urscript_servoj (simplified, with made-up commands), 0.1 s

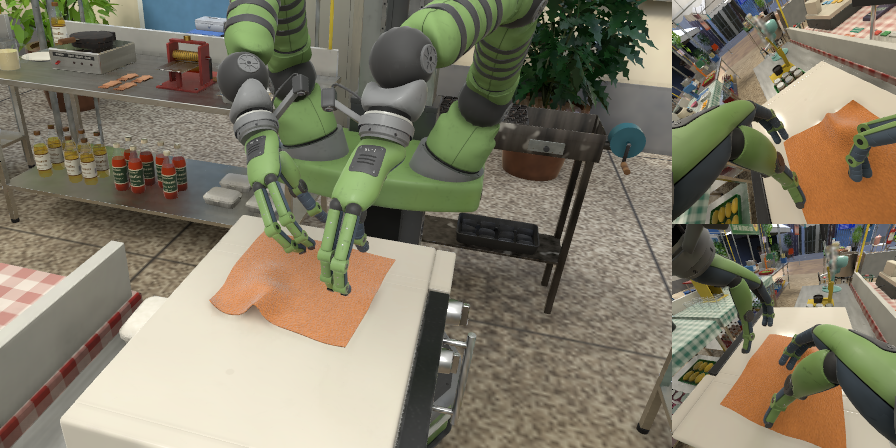R joints -37 38 -31 96 -112 -21 146, 715 20 322, 0 61 -80, 100 -1 -1, 71, tips 15 -2 145, 23 84 144, 6 84 144. L joints -14 46 2 64 -35 44 24, 813 100 341, -3 0 -100, -100 9 3, 80, tips 15 7 144, 23 -88 144, 6 -88 144. Torso joints 502. Camera 1397 216 722, -85 -20 -48, -26 97 5
right: servoj([-0.6510, 0.6600, -0.5333, 1.6772, -1.9466, -0.3610, 2.5472])
right: rq_move(102)
right: set_thumb([0.015, -0.002, 0.145])
right: set_index([0.023, 0.084, 0.144])
right: set_middle([0.006, 0.084, 0.144])
left: servoj([-0.2503, 0.7943, 0.0360, 1.1108, -0.6126, 0.7698, 0.4117])
left: rq_move(83)
left: set_thumb([0.015, 0.007, 0.144])
left: set_index([0.023, -0.088, 0.144])
left: set_middle([0.006, -0.088, 0.144])
set_torso([0.502])

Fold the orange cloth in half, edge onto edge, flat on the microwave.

right: servoj([-0.8331, 0.7716, -0.8185, 1.5569, -2.2273, -0.4728, 2.8361])
right: rq_move(81)
right: set_thumb([0.015, -0.007, 0.144])
right: set_index([0.023, 0.088, 0.144])
right: set_middle([0.006, 0.089, 0.144])
left: servoj([-0.2450, 0.7627, 0.0384, 1.1739, -0.6163, 0.7282, 0.4138])
left: rq_move(82)
left: set_middle([0.006, -0.089, 0.144])
